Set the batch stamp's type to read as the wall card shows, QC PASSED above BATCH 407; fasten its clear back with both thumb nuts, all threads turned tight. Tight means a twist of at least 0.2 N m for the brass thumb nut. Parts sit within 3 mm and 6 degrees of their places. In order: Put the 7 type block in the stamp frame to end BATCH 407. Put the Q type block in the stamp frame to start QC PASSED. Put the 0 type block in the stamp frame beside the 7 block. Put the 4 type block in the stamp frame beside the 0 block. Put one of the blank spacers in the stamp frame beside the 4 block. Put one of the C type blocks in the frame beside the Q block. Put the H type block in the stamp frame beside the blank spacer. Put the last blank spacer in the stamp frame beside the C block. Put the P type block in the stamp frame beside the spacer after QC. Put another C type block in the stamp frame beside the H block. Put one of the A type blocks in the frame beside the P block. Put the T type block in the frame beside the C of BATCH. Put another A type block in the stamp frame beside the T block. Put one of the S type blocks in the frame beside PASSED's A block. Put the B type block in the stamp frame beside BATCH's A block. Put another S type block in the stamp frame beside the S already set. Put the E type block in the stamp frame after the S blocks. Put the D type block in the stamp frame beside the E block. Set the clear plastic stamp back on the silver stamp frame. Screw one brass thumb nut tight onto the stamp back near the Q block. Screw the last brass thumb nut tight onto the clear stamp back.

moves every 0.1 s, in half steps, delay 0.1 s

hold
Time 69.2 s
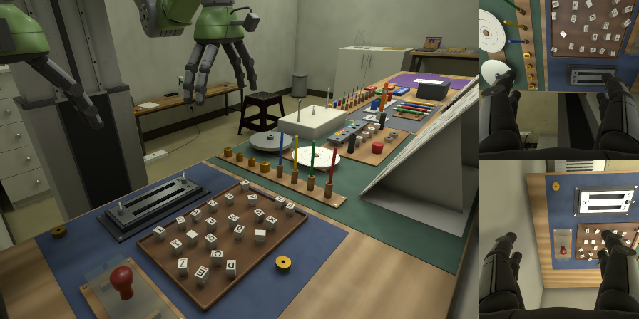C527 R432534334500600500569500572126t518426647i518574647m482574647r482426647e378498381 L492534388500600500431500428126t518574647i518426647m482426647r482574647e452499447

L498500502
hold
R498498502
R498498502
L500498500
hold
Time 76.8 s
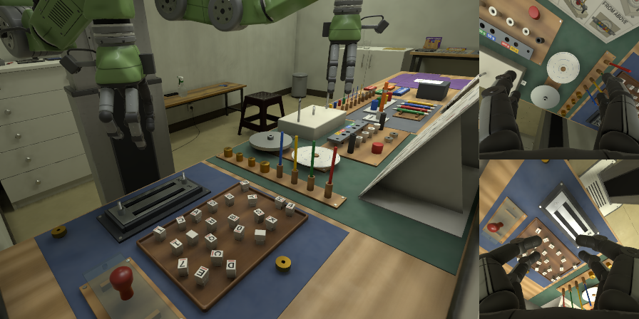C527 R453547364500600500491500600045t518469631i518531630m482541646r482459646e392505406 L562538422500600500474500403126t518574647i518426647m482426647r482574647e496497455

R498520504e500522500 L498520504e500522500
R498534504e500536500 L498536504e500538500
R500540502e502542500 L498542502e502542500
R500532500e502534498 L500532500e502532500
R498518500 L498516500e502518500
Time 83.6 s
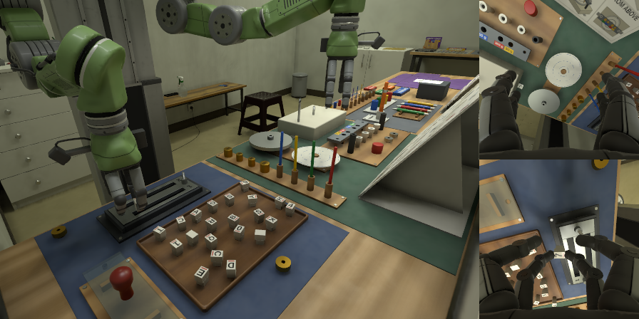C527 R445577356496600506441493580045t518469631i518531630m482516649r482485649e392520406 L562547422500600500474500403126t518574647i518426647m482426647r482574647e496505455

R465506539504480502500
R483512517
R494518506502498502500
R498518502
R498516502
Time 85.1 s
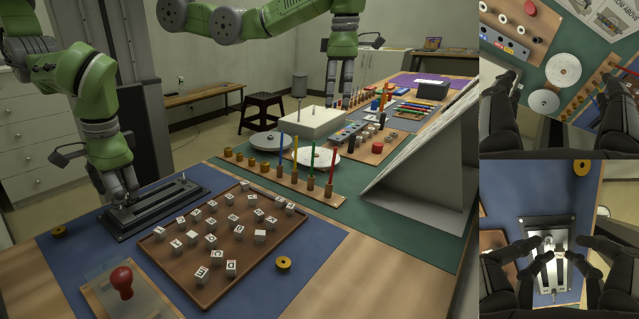C527 R437582365494600507429490569045t518469631i518531630m482516649r482485649e385519413 L562547422500600500474500403126t518574647i518426647m482426647r482574647e496506455

R500502500498500498500
R500504500496500496500
R496506502494500494500
R492508502492500492500
R492506502492500492500e479512521
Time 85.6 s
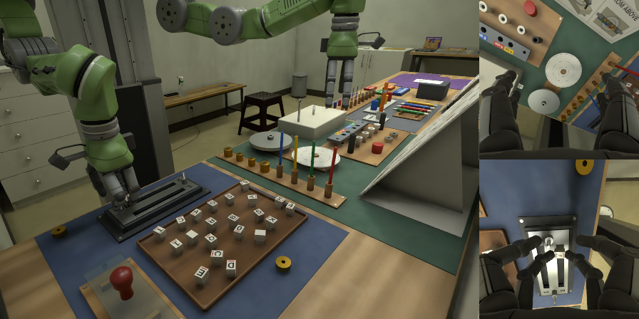C527 R437584365496600505428493569045t518469631i518531630m482516649r482485649e383520414 L562547422500600500474500403126t518574647i518426647m482426647r482574647e496506455

R492504502492500492500e483512517
Re490508512
hold
hold
Rm500505500r500495500
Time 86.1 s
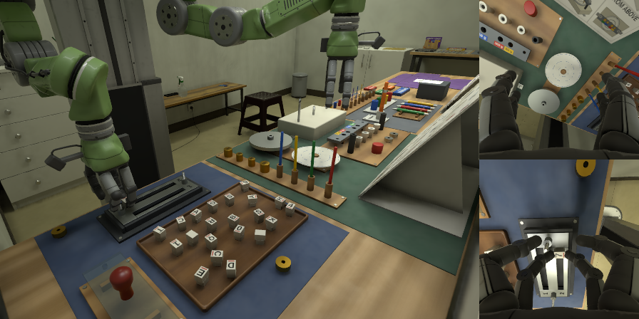C527 R436585365501600500428501570045t518469631i518531630m482516649r482485649e380522418 L562547422500600500474500403126t518574647i518426647m482426647r482574647e496506455

hold
Rm500505500r500495500
Rm500503499r500497499
Rm500501499
Rm500500499r500499499
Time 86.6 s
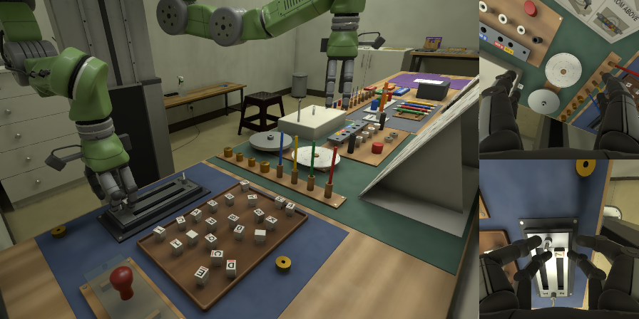C527 R436585365501600500428500570045t518469631i518531630m482521649r482480649e380521418 L562547422500600500474500403126t518574647i518426647m482426647r482574647e496506455

Rm500500499r500500499
Rr500500499
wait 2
R498486500
R500474500
R504464496
R514462492
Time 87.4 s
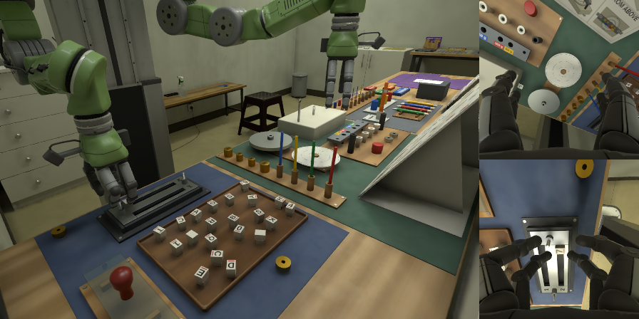C527 R436581365501600500428500570045t518469631i518531630m482521647r482479647e380521418 L562547422500600500474500403126t518574647i518426647m482426647r482574647e496506455

R541472477
R569486460500502500500
R594494443
R608496436500502500500
R614498432500502500500
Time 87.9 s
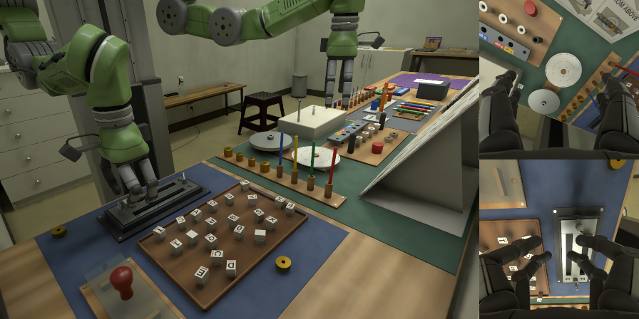C527 R449577357501600501429500570045t518469631i518531630m482521647r482479647e391521407 L562547422500600500474500403126t518574647i518426647m482426647r482574647e496506455

R612500434498504500500
R606506438
R596512445498502498500
R569516460498502498500
R541516475
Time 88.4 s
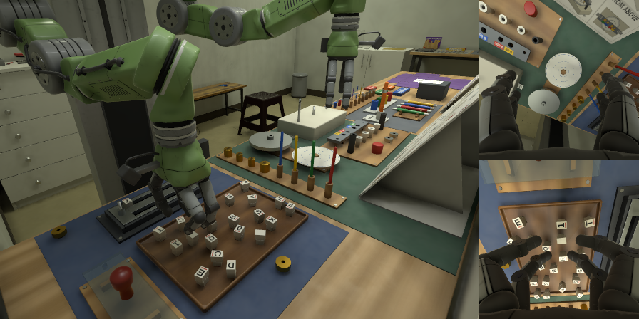C527 R479579339499600501431499572045t518469631i518531630m482521647r482479647e417520387 L562547422500600500474500403126t518574647i518426647m482426647r482574647e496506455

R516516489
R502512496
hold
hold
hold
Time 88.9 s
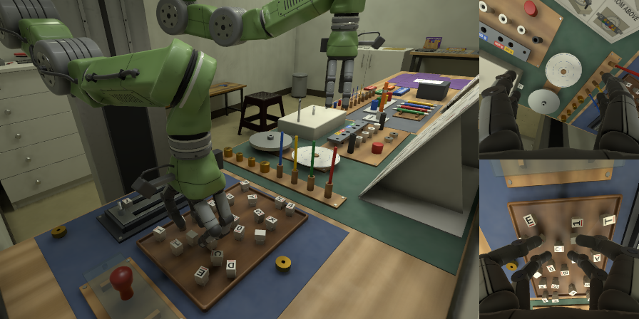C527 R483582337500600500431500572045t518469631i518531630m482521647r482479647e421519384 L562547422500600500474500403126t518574647i518426647m482426647r482574647e496506455

R500510500
R500522502
R500526502
R498522502
R498512500
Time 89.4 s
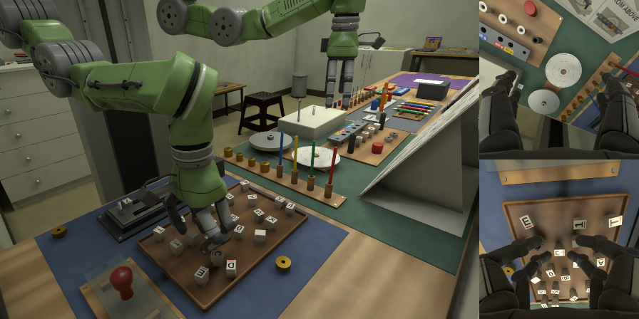C527 R483586337500600500431500572045t518469631i518531630m482521647r482479647e422521384 L562547422500600500474500403126t518574647i518426647m482426647r482574647e496506455

hold
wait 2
Rm500496501r500504501
hold
Rm500496501r500504501
Rm500495500r500505500
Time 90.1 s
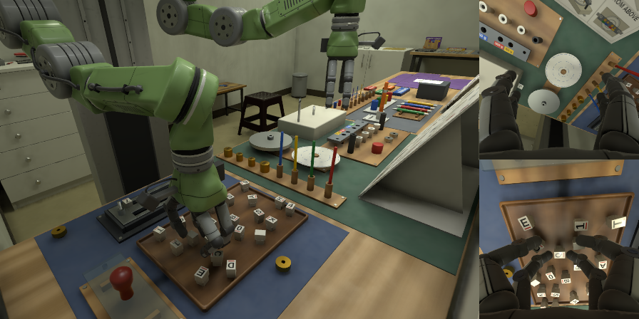C527 R483587337500600500431500572045t518469631i518531630m482519648r482482648e422521384 L562547422500600500474500403126t518574647i518426647m482426647r482574647e496506455

Rm500494499r500506499
Rm500493499r500506499
Rr500506499
hold
Rr500507498
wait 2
R498488502
R496474502
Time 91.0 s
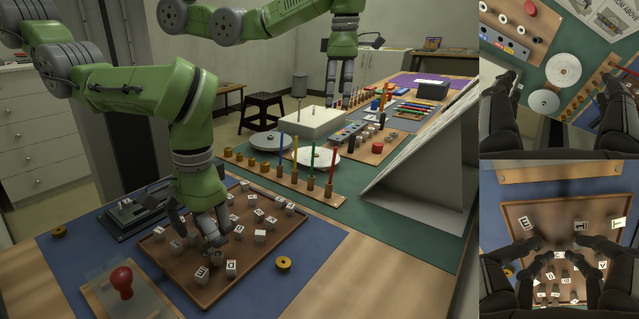C527 R483587337500600500431500572045t518469631i518531630m482516649r482485649e422521383 L562547422500600500474500403126t518574647i518426647m482426647r482574647e496506455

R496460506
R492456512
R481464533502498502500
R468478559504498504500
R455490585506498504500
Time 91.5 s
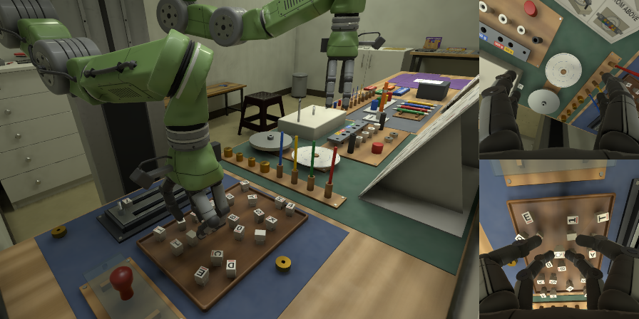C527 R482578340500600500431500572045t518469631i518531630m482516649r482485648e419519386 L562547422500600500474500403126t518574647i518426647m482426647r482574647e496506455

R447496600506498506500
R442500608506498506500
R444502608506498506500
R449502598508496506500
R455502585
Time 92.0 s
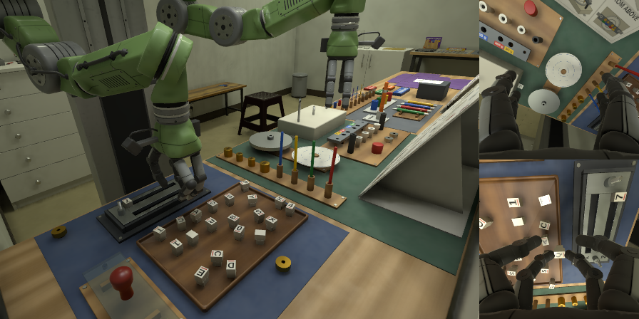C527 R469577364496600504429495571045t518469631i518531630m482516649r482485648e404522399 L562547422500600500474500403126t518574647i518426647m482426647r482574647e496506455

R470504557506498504500
R483508533
R492512514
R496516506
R498516500
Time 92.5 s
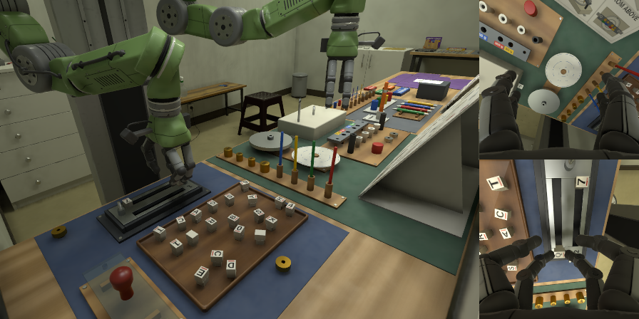C527 R462579378493600507428490569045t518469631i518531630m482516649r482485648e396522404 L562547422500600500474500403126t518574647i518426647m482426647r482574647e496506455

R498514500
hold
hold
hold
R498502502
R498506502502500502500
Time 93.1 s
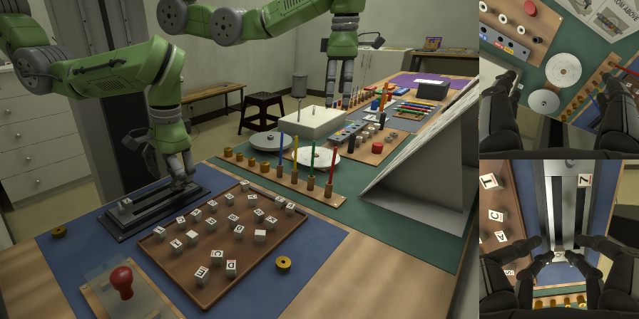C527 R462581378493599507428490569045t518469631i518531630m482516649r482485648e396523404 L562547422500600500474500403126t518574647i518426647m482426647r482574647e496506455

R498506500
R498506500
R500504500
R500502500
R500502500498500498500
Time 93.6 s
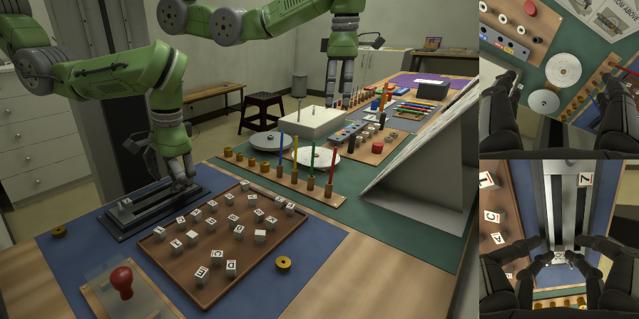C527 R462583378492599508429488569045t518469631i518531630m482516649r482485648e397524404 L562547422500600500474500403126t518574647i518426647m482426647r482574647e496506455

R498504500496500496500
R498506504494500492500
R498508506492500490500
R496506508490500492500
R498502506492500494500
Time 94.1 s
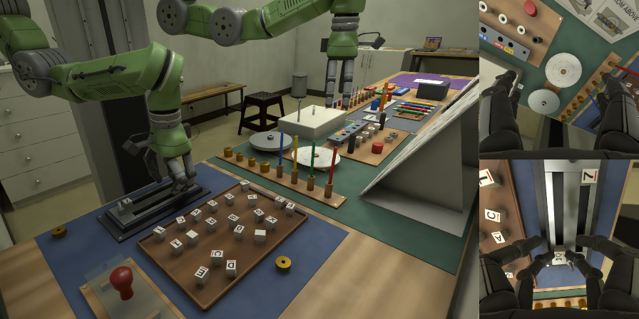C527 R463584378496600504428494569045t518469631i518531630m482516649r482485648e394525405 L562547422500600500474500403126t518574647i518426647m482426647r482574647e496506455

R498500504496500496500
hold
hold
hold
Rm500505500r500495500
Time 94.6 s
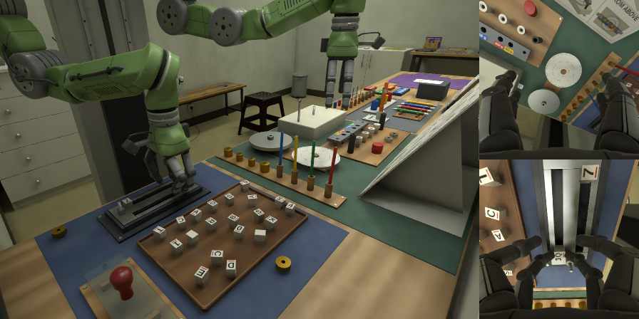C527 R462585379499600501428499569045t518469631i518531630m482516649r482485648e391526406 L562547422500600500474500403126t518574647i518426647m482426647r482574647e496506455

hold
hold
Rm500503499r500497499
hold
Rm500501499r500499499
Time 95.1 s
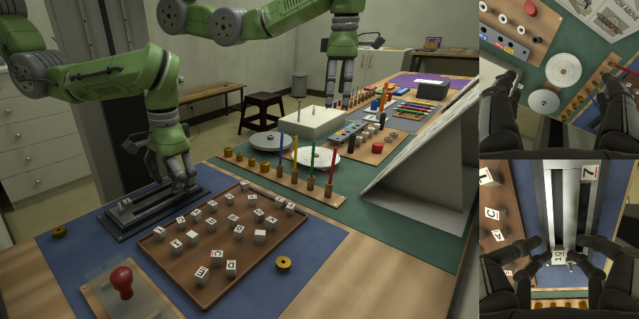C527 R462585379499600501428499569045t518469631i518531630m482521648r482480648e391526406 L562547422500600500474500403126t518574647i518426647m482426647r482574647e496506455

Rm500500499
hold
Rm500500499
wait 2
R498488500
R500476500500502500500
R502464498500504500500
R506462490500512500500
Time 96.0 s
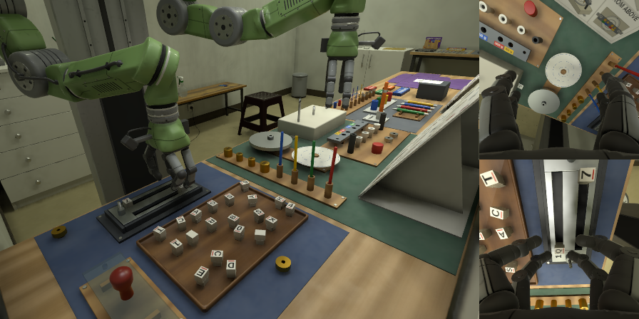C527 R463582379499600501429499570045t518469631i518531630m482521647r482479647e391525406 L562547422500600500474500403126t518574647i518426647m482426647r482574647e496506455

R523472473500530500500
R542484455500550500500
R560494438498570500500
R571498426498584500500
R579500421498592498500
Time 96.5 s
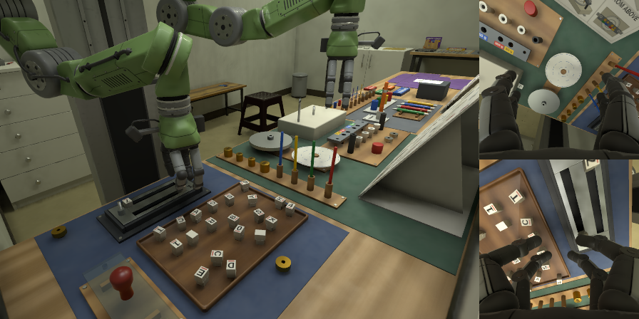C527 R473577368499600501462499593045t518469631i518531630m482521647r482479647e402525401 L562547422500600500474500403126t518574647i518426647m482426647r482574647e496506455

R581502421498592498500
R577506427498586498500
R568510436498576498500
R548514456498554498500
R527516475498532498500
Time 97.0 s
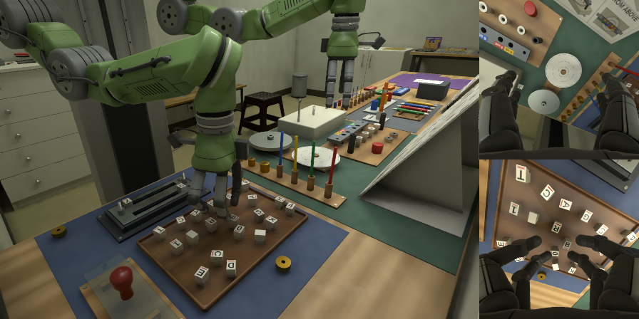C527 R492579349499600501535500594045t518469631i518531630m482521647r482479647e424523388 L562547422500600500474500403126t518574647i518426647m482426647r482574647e496506455

R510514490498514498500
R502508498
R496504500
hold
R498500500
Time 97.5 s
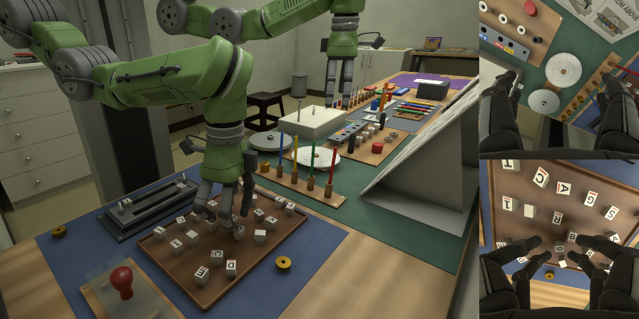C527 R495582347500600500544500590045t518469631i518531630m482521647r482479647e428523385 L562547422500600500474500403126t518574647i518426647m482426647r482574647e496506455

hold
hold
hold
R498508502
R498520502
R498526502
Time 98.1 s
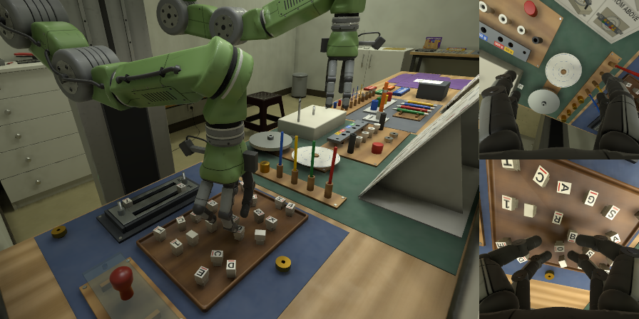C527 R495582347500600500544500590045t518469631i518531630m482521647r482479647e428523386 L562547422500600500474500403126t518574647i518426647m482426647r482574647e496506455

R498522500
R498512500
hold
hold
Rm500495500r500505500
Rm500496501r500504501
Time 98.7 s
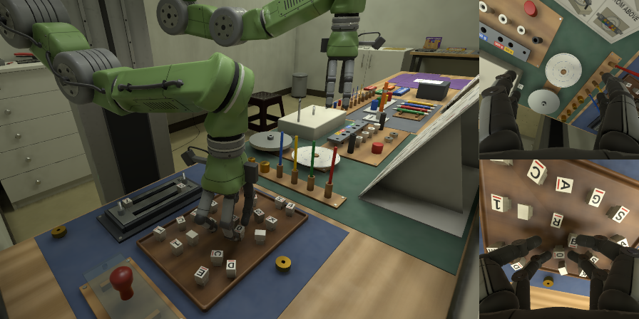C527 R495587347500600500544500590045t518469631i518531630m482521647r482479647e428525386 L562547422500600500474500403126t518574647i518426647m482426647r482574647e496506455

Rm500496501r500504501
Rm500496501r500505500
Rm500495500r500506499
Rm500494500r500507499
Rm500493499
